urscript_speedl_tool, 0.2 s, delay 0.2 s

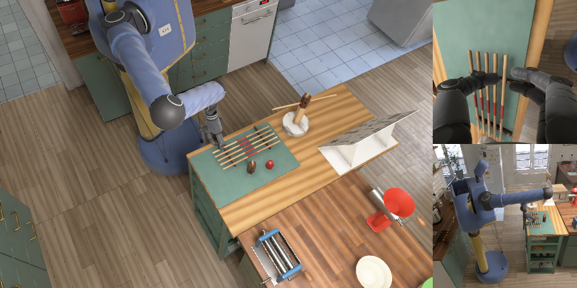R 47 1470 852, 18 93 -33, -45 38 81, 19, tips 0 -22 159, 15 20 161, -15 20 160. Base. Camera 2419, 2 86 50, 100 -3 0

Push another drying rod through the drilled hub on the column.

speedl(in_tool([0.000, -0.001, 0.063, 0.00, 0.00, 0.00]), a=5)
rq_move(224)
set_thumb([0.000, 0.000, 0.000])
set_index([0.000, 0.000, 0.000])
set_middle([0.000, 0.000, 0.000])
set_base([0.000, 0.000, 0.00])
